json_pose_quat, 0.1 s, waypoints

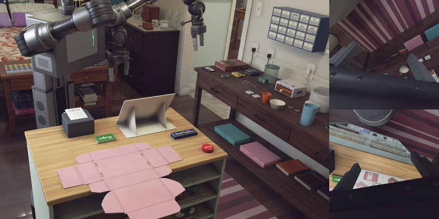R 323 15 189, -1 3 -100, 0 100 3, 110. L 548 453 304, 17 5 -98, -15 99 3, 110. Base. Camera 1299 -1264 771, -43 79 -43, 86 51 7
{"right": {"position": [0.323, 0.015, 0.189], "rotation": [0.005, -0.002, -1.000, -0.013], "gripper": 0.110}, "left": {"position": [0.548, 0.453, 0.304], "rotation": [0.085, -0.073, 0.993, 0.021], "gripper": 0.110}, "base": [0.000, 0.000, 0.000]}

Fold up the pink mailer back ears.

{"right": {"position": [0.313, 0.047, 0.190], "rotation": [0.000, 0.000, -1.000, 0.000]}, "left": {"position": [0.537, 0.489, 0.294], "rotation": [0.092, -0.077, 0.993, 0.000]}, "base": [0.015, -0.002, -0.227]}
